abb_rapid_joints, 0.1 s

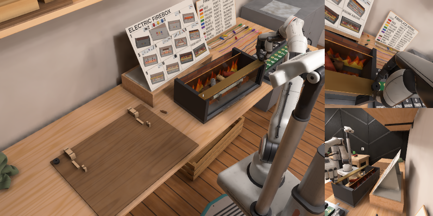R joints 50 20 82 12 60 -65, 563 -438 197, 0 1 -100, 98 -22 0, 11, tips 17 43 177, 26 87 179, 10 63 99, -14 59 88, -31 58 79. Torso joints 411. Base. Camera -391 853 1199, 62 -40 -68, -54 -84 0
MoveAbsJ [49.5,19.7,81.5,11.7,60.3,-65.3], vmax, fine, tool0;
g_MoveTo 10.6;
Set_thumb [16.7,43.1,176.8];
Set_index [25.6,86.8,178.6];
Set_middle [9.6,63.3,98.7];
Set_ring [-14.3,59.0,88.1];
Set_little [-31.1,58.4,79.0];
Set_torso [410.6];
Set_base [0.0,0.0,0.0];

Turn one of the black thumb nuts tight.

MoveAbsJ [49.5,19.7,81.5,11.6,60.3,-65.1], vmax, fine, tool0;
g_MoveTo 0.0;
Set_thumb [24.0,47.7,175.8];
Set_index [21.9,83.7,177.5];
Set_middle [9.6,63.2,97.8];
Set_ring [-14.3,59.0,88.3];
Set_little [-30.7,58.4,79.0];
Set_base [0.0,0.2,0.0];
